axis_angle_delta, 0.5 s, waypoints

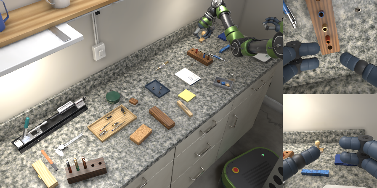R 575 -218 246, 93 38 0, 38 -93 0, 25, tips 0 -21 129, 12 20 130, -12 20 130. L 711 160 158, 1 7 -100, 6 100 7, 26, tips 0 22 130, 12 -21 131, -12 -21 131. Base. Camera -515 1256 1206, 63 -34 -70, -47 -88 -1

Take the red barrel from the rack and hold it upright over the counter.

right position: 0.0 0.0 0.0; rotation: 0.82 0.57 0.08 0.1; gripper: 2.5; thumb: 0.0 0.0 0.0; index: 0.0 0.0 0.0; middle: 0.0 0.0 0.0
left position: 1.1 -1.5 -1.8; rotation: 0.98 -0.19 -0.07 15.7; gripper: 2.6; thumb: 0.0 0.0 0.0; index: 0.0 0.0 0.0; middle: 0.0 0.0 0.0
base: 0.0 0.0 0.0
